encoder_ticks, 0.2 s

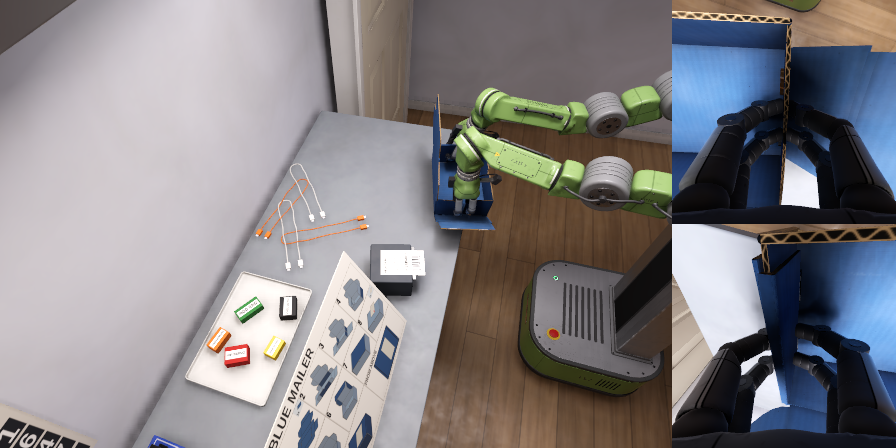R joints -15 8 49 48 20 -107 -56, 635 -116 38, 34 -16 -93, -19 95 -24, 4, tips 19 -2 144, 18 18 143, -18 16 142, -18 -3 145. L joints -9 10 63 25 45 -125 -23, 570 112 32, -4 -1 -100, -24 97 0, 0, tips 17 6 145, 18 -6 145, -18 -6 145, -18 6 145. Torso joints 687. Base. Camera 579 966 1036, 27 -55 -79, -94 -32 -9
1880,2136,2608,2594,2271,836,1407,4,19,-2,144,18,18,143,-18,16,142,-18,-3,145,1942,2163,2767,2333,2559,623,1789,0,17,6,145,18,-6,145,-18,-6,145,-18,6,145,687,0,0,2048

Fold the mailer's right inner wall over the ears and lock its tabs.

1851,2148,2586,2584,2202,846,1419,0,18,16,133,18,2,137,-18,-16,126,-18,33,117,1945,2174,2745,2327,2555,634,1780,0,18,-19,128,18,31,117,-18,30,119,-18,-31,118,686,0,0,2048
